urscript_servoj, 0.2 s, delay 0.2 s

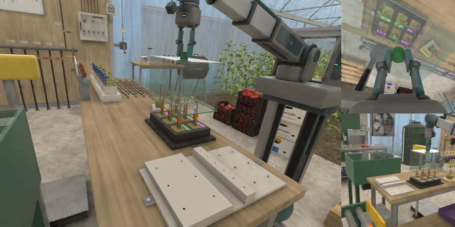R joints 0 106 135 135 0 -107 -27, 749 -5 1163, 0 -1 -100, 44 -90 0, 27. Torso joints 695. Camera 1099 542 1174, -46 -81 -35, -88 47 7
servoj([0.0058, 1.8570, 0.135, 0.135, -0.0062, -1.8589, -0.4656])
rq_move(184)
set_torso([0.695])

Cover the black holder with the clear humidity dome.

servoj([0.0055, 1.7773, 0.127, 0.127, -0.0069, -1.7783, -0.4649])
rq_move(204)
